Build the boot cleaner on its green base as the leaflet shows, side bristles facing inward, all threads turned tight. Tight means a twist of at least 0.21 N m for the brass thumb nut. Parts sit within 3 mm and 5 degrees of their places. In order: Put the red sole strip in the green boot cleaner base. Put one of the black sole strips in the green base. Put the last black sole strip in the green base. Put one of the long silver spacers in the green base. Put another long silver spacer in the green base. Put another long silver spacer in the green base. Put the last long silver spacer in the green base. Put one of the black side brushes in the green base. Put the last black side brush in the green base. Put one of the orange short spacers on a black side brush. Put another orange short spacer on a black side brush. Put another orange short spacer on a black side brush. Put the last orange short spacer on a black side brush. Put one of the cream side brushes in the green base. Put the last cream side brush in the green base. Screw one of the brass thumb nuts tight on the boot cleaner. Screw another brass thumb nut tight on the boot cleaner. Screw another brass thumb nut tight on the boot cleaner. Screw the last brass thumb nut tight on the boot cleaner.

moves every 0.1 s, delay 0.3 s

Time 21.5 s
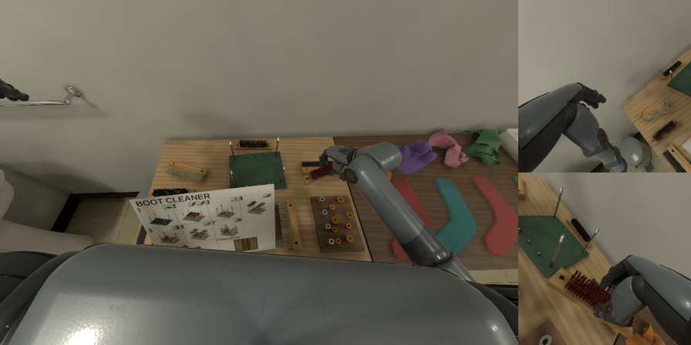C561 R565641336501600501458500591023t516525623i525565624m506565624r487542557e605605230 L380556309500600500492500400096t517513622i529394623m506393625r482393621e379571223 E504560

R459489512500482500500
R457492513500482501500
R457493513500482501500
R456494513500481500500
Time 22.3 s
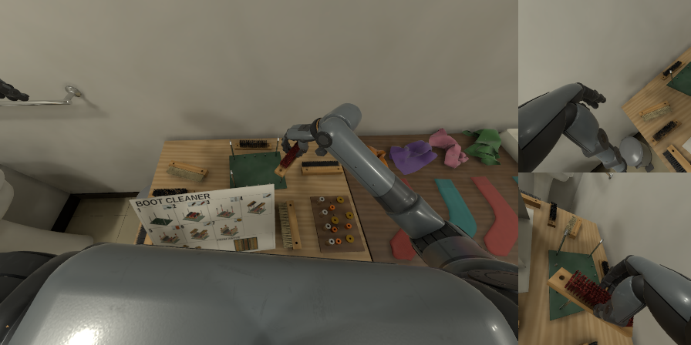C561 R530630346502600500417501556023t516525623i525565624m506565624r487542557e601602261 L380556309500600500492500400096t517513622i529394623m506393625r482393621e379571223 E504560

R464512510501482500500
R467519509500482501500
R471528508500482501500
R475536507500483500500
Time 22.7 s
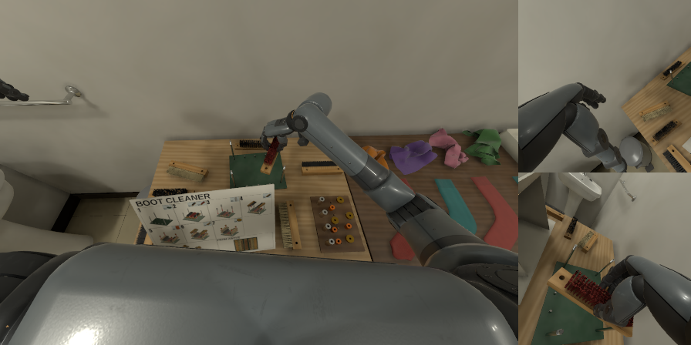C561 R513632351502600501405501531023t516525623i525565624m506565624r487542557e591600276 L380556309500600500492500400096t517513622i529394623m506393625r482393621e379571223 E504560

R482544505500485500500
R488547503501486500500t506536485r500501499
R494545501501489500500
R498538501501492501500
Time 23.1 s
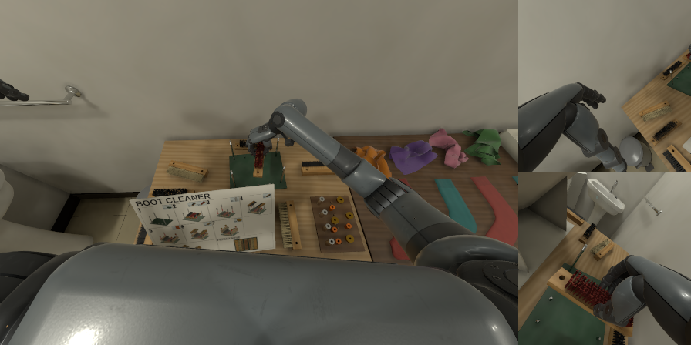C561 R501646354501600500400501506023t516525623i525565624m506565624r487542557e579598285 L380556309500600500492500400096t517513622i529394623m506393625r482393621e379571223 E504560

R501527500500495500500
R501517499500497500500
R500508500
R500502500
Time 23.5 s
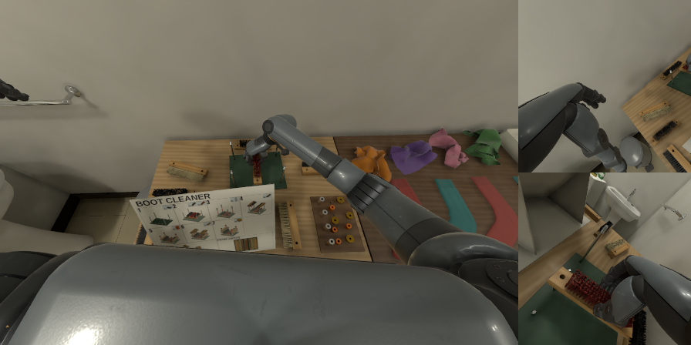C561 R499664355501600500400501490023t517525623i525565624m506565624r486543556e570598288 L380556309500600500492500400096t517513622i529394623m506393625r482393621e379571223 E504560

hold
hold
R501501499500499501500
R501504499500498502500
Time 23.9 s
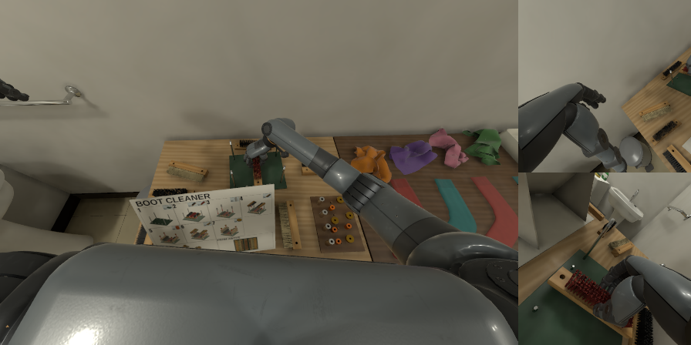C561 R499667355501600500401501489023t517525623i525565624m506565624r486543556e567598288 L380556309500600500492500400096t517513622i529394623m506393625r482393621e379571223 E504560

R501507500
R500509500
R500509500
R501509500
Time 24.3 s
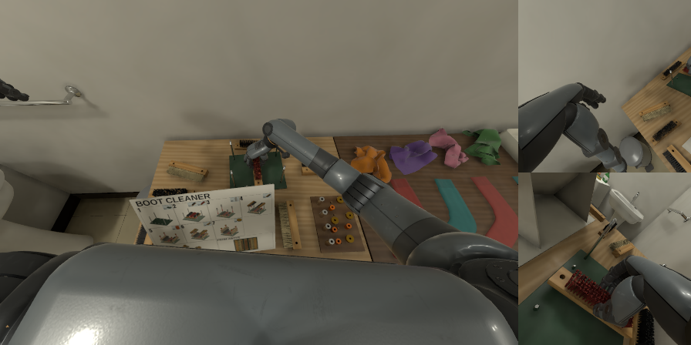C561 R499668355499600500401499487023t517525623i525565624m506565624r486543556e567599288 L380556309500600500492500400096t517513622i529394623m506393625r482393621e379571223 E504560

R500505500
hold
hold
hold
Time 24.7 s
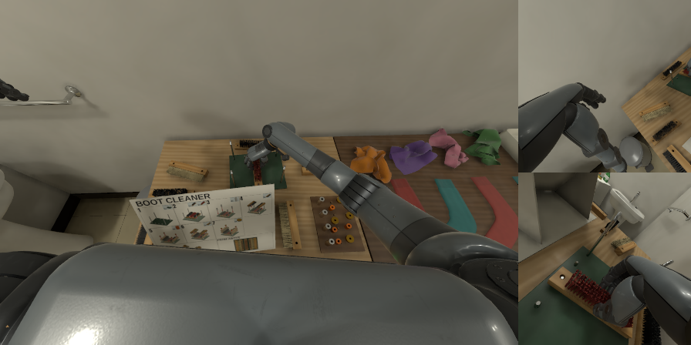C561 R499672355499600500401499487023t517525623i525565624m506565624r486543556e565599288 L380556309500600500492500400096t517513622i529394623m506393625r482393621e379571223 E504560

hold
Lr501508501
Lr503537497
Lr505562472
Lr504556453
Lr502529451
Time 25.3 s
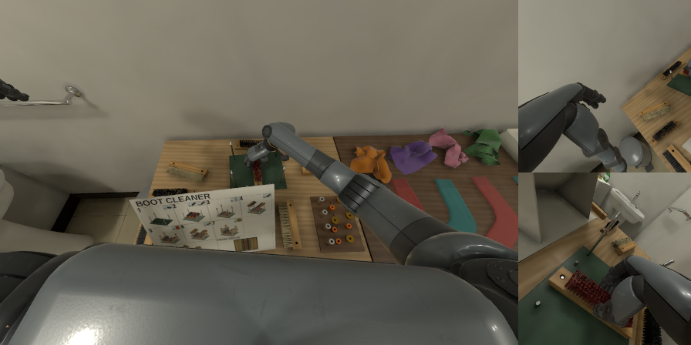C561 R499672355499600500401499487023t517525623i525565624m506565624r486543556e565599288 L380556309500600500492500400096t517513622i529394623m506393625r482398622e379571223 E504560

Lr500507471
Lr500500490
Lr500500496
Rt502519495i499490497m500491496
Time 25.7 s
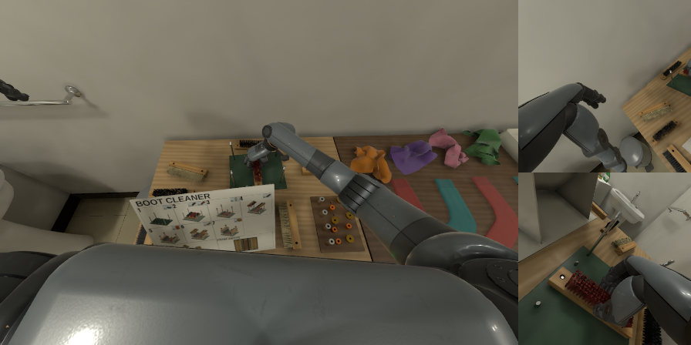C561 R499672355499600500401499487023t517525623i525565624m506565624r486543556e565599288 L380556309500600500492500400096t517513622i529394623m506393625r487460574e379571223 E504560

Rt500499500i500499500m500499500
Ri500501500m500501500
Rt500499500i500502500m500502500
R501496500t500499500i500502500m500502500
R501489500499501500500t500498500i500503500m500503500
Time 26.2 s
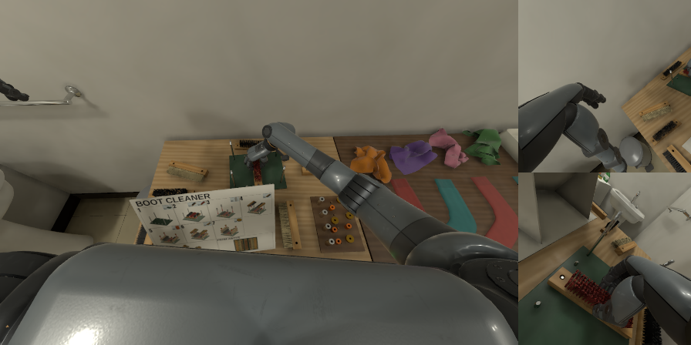C561 R499672355499600500401499487026t517523624i525566625m506566624r486543556e565599288 L380556309500600500492500400096t517513622i529394623m506393625r487460567e379571223 E504560

R501477500497503500500t500493500i501508500m500508500r500498504
R503464499495506500500t500491500i501511500m500511500r500499505
R509455496494508500500t500493500r500499505
R517452491493509500500t500497500r500499506
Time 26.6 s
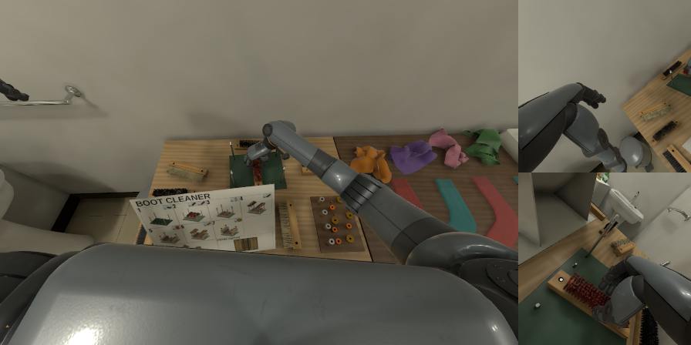C561 R499669355499600499401499488031t517521624i526569625m506569625r486543556e566599288 L380556309500600500492500400096t517513622i529394623m506393625r487460567e379571223 E504560

R525456486492510500500m500502500r500499505
R534463482491510500500r500499504
R540472478491510500500r500499502
R544480476491509501500
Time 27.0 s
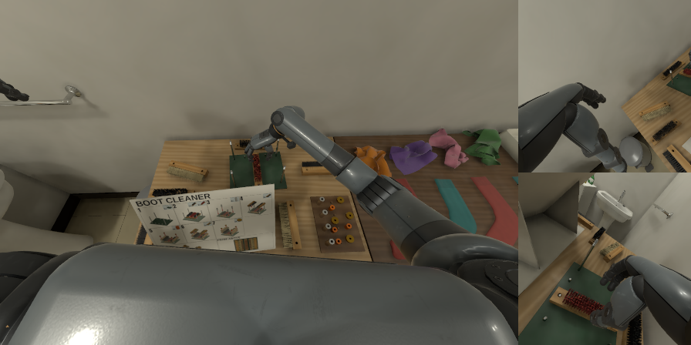C561 R504650352499600491400499500049t517514624i526579625m506579625r487541563e575598287 L380556309500600500492500400096t517513622i529394623m506393625r487460567e379571223 E504560

R547487474492509501500r500500501
R548492473492508501500
R548495472493508501500
R549497472493508502500
